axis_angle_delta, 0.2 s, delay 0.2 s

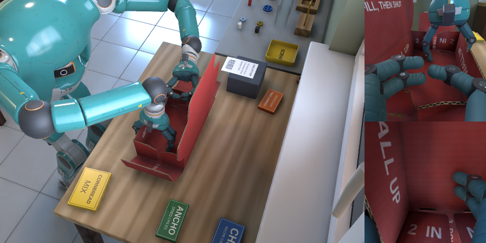R 553 -78 23, -6 -1 -100, 97 24 -6, 81, tips 0 -49 146, 12 47 147, -12 51 147. L 558 66 83, 39 -91 -13, -92 -38 -9, 2, tips 0 12 130, 12 -10 130, -12 -6 128. Base. Camera 1011 -630 1000, -34 53 -78, 84 54 0

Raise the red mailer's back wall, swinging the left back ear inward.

right position: -0.3 -0.3 -2.3; rotation: -0.29 0.96 0.02 4.7; gripper: 6.7; thumb: 0.0 0.1 -0.1; index: 0.0 0.6 0.0; middle: 0.0 -1.4 0.1
left position: 0.5 0.0 -1.8; rotation: -0.85 -0.12 -0.51 0.8; gripper: 1.0; thumb: 0.0 0.2 0.0; index: 0.0 0.0 0.0; middle: 0.0 -1.2 0.5
base: 0.0 0.0 0.0
